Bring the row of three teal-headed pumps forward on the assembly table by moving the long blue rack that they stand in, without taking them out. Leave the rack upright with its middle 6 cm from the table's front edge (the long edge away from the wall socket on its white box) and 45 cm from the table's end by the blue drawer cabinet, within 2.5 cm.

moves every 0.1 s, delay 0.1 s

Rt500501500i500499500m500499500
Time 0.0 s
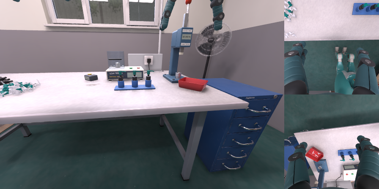C522 R535486331500600500400500494126t500425646i512574647m488574647e600428294 L430465343500600500600500505126t500575645i512426647m488426647e396427280

R498501503500498500500t500509500i500491500m500491500
R495502507501495499500t500512500i500488500m500488500
R491503512502491498500t500511500i500489500m500489500
R487504517503487498500t500508499i500490499m500490499
R484505522503484498500t500507500i500489500m500489500
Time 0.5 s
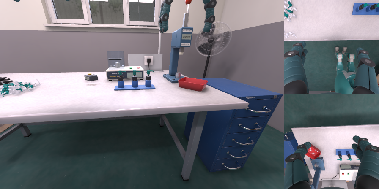C522 R531488336502600502402503481105t500438646i512560647m488560647e595429298 L430465343500600500600500505126t500575645i512426647m488426647e396427280

R482506525504483497500t500506500i500489500m500489500
R482507525504482497500t500506500i500489500m500489500
R482506525504481497500t500507500i500496500m500496500
R482507525504481497500t500508500i500496500m500496500
R481507525504482497500i500500499m500500499
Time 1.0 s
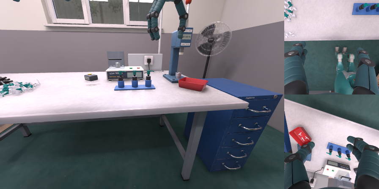C522 R521491350506599510414510449083t500448646i512548647m488548647e582432305 L430465343500600500600500505126t500575645i512426647m488426647e396427280

R481507525504482497500i500493500m500493500
R482508525504482497500t500500499i500498500m500498500
R483508524505482497500t500500499i500498500m500498500
R483508524505481497500t500511500i500493500m500493500
R482509525504481497500t500503500i500501500m500501500
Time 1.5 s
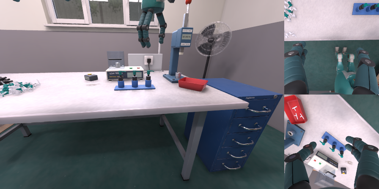C522 R511495364506598519438519424074t500453645i512543647m488543647e569437310 L430465343500600500600500505126t500575645i512426647m488426647e396427280

R482509525504482497500t500501500
R483510524504482497500
R483510524504481497500
R483512524504481497500
R483513524504482497500
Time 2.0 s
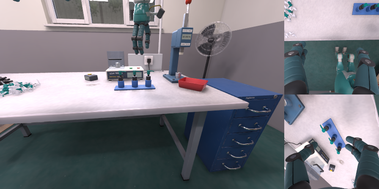C522 R501501377503596527469527409074t500454645i512545647m488545647e556444312 L430465343500600500600500505126t500575645i512426647m488426647e396427280

R484514523505482497500
R484516522504481497500
R486517520504482497500
R489518516504484497500
R493516510503487498500
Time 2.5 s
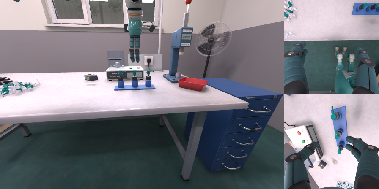C522 R493510388498594534502534406074t500454645i512545647m488545647e545454313 L430465343500600500600500505126t500575645i512426647m488426647e396427280

R497512505502492499500
R498508502501495500500
R499504500501498500500
hold
hold
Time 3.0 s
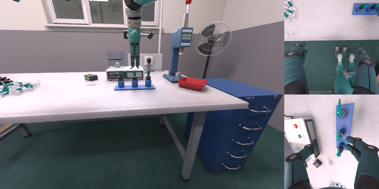C522 R492514390496593536510536407074t500454645i512545647m488545647e545456313 L430465343500600500600500505126t500575645i512426647m488426647e396427280

Rt500501500i500499500m500499500
R499504498t500510500i500491500m500491500
R498510496t500512500i500488500m500488500
R498521496t500512500i500488500m500488500
R499531498t500512500i500488500m500488500
R499539499t500511500i500488500m500488500
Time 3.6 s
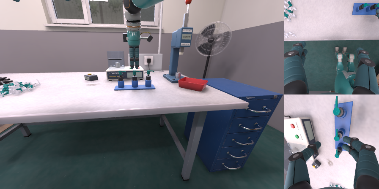C522 R491520388496593536510536407051t500466645i512534647m488534647e546460314 L430465343500600500600500505126t500575645i512426647m488426647e396427280

R499540500t500504499i500497499m500497499
R500537500t500502500i500497500m500497500
R501532500t500503500i500497500m500497500
R500522500499501500500t500510498i500492499m500492499
R500511500t500501500i500499500m500499500
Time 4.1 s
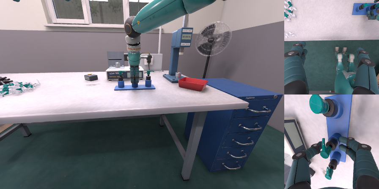C522 R491540388496593535509536407034t500474645i512525647m488525647e543470314 L430465343500600500600500505126t500575645i512426647m488426647e396427280

R500504500500500500500t500505499i500496499m500496499
Rt500510497i500492498m500493498
Rt500514495i500490497m500490497
Rt500514495i500490497
Rt500515495i500489497m500490497
Rt500516495i500488497m500489497
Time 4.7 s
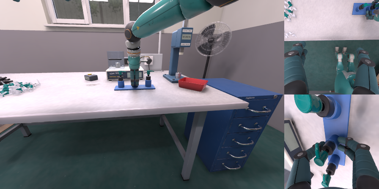C522 R491541388496594535509535407029t500477645i512523646m488522646e543471314 L430465343500600500600500505126t500575645i512426647m488426647e396427280

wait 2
R500498498
R500494494
R502491485e519481503
R503489475t500509497i500491498m500492498
R504489464501499500500t500510496i500489497m500491497
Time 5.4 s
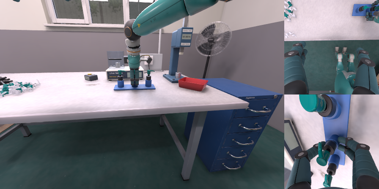C522 R492538383497593535509536407028t500478645i512524646m488523646e550464315 L430465343500600500600500505126t500575645i512426647m488426647e396427280

R505492456t500512496i500488497m500489497
R506496453t500514495i500486496m500488496
R506499451499499500500
R505501451t500515495i500486496m500487496
R505504454e511488497
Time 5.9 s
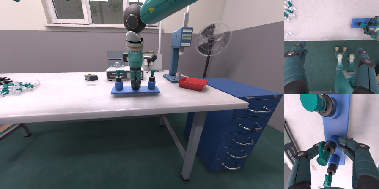C522 R495536359496593536511537408028t500478644i512523646m488523646e564453315 L430465343500600500600500505126t500575645i512426647m488426647e396427280

R504506464
R502507475
R502508486
R501505494
hold
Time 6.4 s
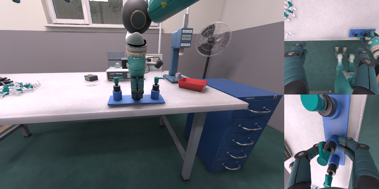C522 R497540345496593536511536407028t500478644i512523646m488523646e566453314 L430466343500600500600500505126t500575645i512426647m488426647e396427280

hold
hold
R499500500499499500500
R499502500496499499500
R500504501494500498500
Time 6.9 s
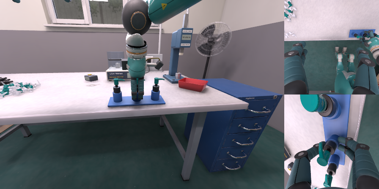C522 R496541344496594533512534407028t500478644i512523646m488523646e566453314 L430466343500600500600500505126t500575645i512426647m488426647e396427280

R500504501495500499500
R500505500497500500500
R500506499
R500499500
hold
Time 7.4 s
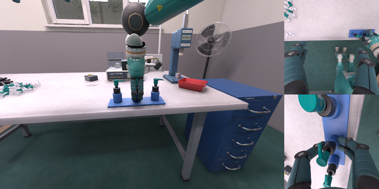C522 R496541345497596528512529405028t500478645i512523646m488522646e565454315 L430466343500600500600500505126t500575645i512426647m488426647e396427280

R500500500
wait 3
Rt500508497i500492498m500493498
Rt500501500i500499500m500499500
Rt500499500i500501500m500501500
Rt500498500i500503500m500503500
Rt500497500i500503500m500503500
hold
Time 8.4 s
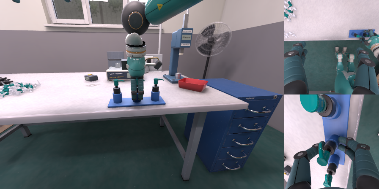C522 R496541345497596529512529405035t500474645i512527647m488526646e566454315 L430466343500600500600500505126t500575645i512426647m488426647e396427280

hold
Rt500499500m500501500
R500497500t500492500i500507500m500507500
R500490500t500483501i500515500m500516500
R500479500i500515500m500516500
R500468500t500489500
R500458500m500505500
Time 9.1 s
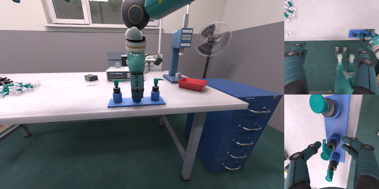C522 R497535345497596529512529405064t500459646i512540647m488540647e567450314 L430466343500600500600500505126t500575645i512426647m488426647e396427280

R500452500
R503452500e505474492
R506457500e507475491
R509466501
R511479501
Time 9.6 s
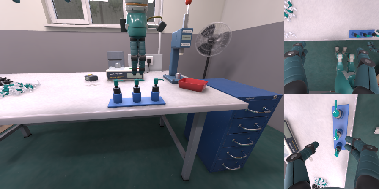C522 R498510345497596529512529405069t500456645i512543647m488543647e572437309 L430466343500600500600500505126t500575645i512426647m488426647e396427280

R509490500
R504496500
hold
hold
hold
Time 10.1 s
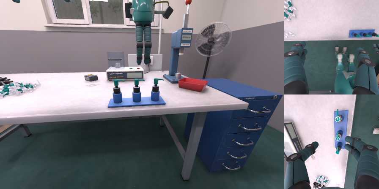C522 R501506345497596529512529405069t500456645i512543647m488543647e574436308 L430466343500600500600500505126t500575645i512426647m488426647e396427280

hold
hold
hold
hold
hold
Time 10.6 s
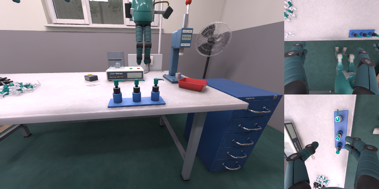C522 R501506345497596529512529405069t500456645i512543647m488543647e574436308 L430466343500600500600500505126t500575645i512426647m488426647e396427280

hold
hold
hold
hold
hold
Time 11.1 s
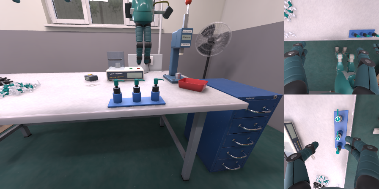C522 R501506345497596529512529405069t500456645i512543647m488543647e574436308 L430466343500600500600500505126t500575645i512426647m488426647e396427280

done
